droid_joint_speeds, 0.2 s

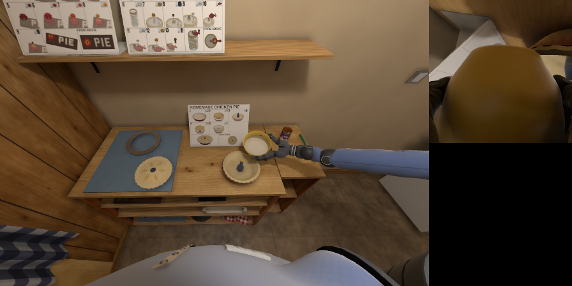R joints 77 70 -121 107 14 18 -48, 725 -286 137, 49 81 -34, -86 37 -35, 144, tips 0 -79 178, 15 81 178, -15 94 176. Torso joints 863. Base. Head 0 49. Camera 135 -10 836, 66 0 -75, 0 -100 -1

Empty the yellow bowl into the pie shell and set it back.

[-0.08, 0.02, -0.01, 0.08, 0.23, -0.20, -0.63, 0.16, 0.000, 0.000, 0.000, 0.000, -0.013, -0.001, 0.000, 0.005, -0.006, 0.000, 0.000, 0.000, 0.00, 0.00, 0.00]
